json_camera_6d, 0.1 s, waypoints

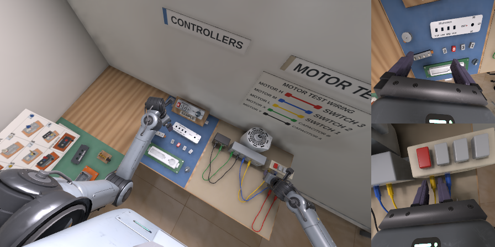R 483 296 857, 21 -3 98, 87 45 -17, 25. L -117 -4 836, 6 36 93, 64 70 -32, 94. Base. Camera 959, 0 -36 -93
{"right": {"position": [0.483, 0.296, 0.857], "rotation": [0.437, -0.891, -0.125, 0.874, 0.454, -0.175], "gripper": 0.025}, "left": {"position": [-0.117, -0.004, 0.836], "rotation": [0.766, -0.616, 0.187, 0.640, 0.700, -0.317], "gripper": 0.094}, "base": [0.000, 0.000, 0.000]}

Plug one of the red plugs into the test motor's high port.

{"right": {"position": [0.479, 0.299, 0.839], "rotation": [0.435, -0.892, -0.126, 0.875, 0.452, -0.174], "gripper": 0.025}, "left": {"position": [-0.117, -0.004, 0.836], "rotation": [0.765, -0.616, 0.188, 0.640, 0.699, -0.317], "gripper": 0.094}, "base": [0.000, 0.000, 0.000]}
